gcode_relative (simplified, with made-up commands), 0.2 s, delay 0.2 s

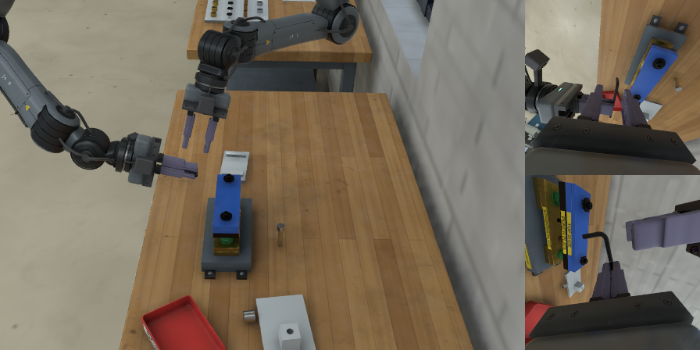R 327 -25 221, 14 96 -25, -33 29 90, 6. L 262 -10 242, 32 -28 -90, 14 96 -25, 36. Base. Camera 1294 -39 963, -78 13 -62, 15 99 2

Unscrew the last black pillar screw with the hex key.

T1 G91 G1 X0.1 Y0.3 Z-0.1 A0.0 B0.0 C0.0 S0.3
T2 G91 G1 X5.3 Y-0.8 Z-14.9
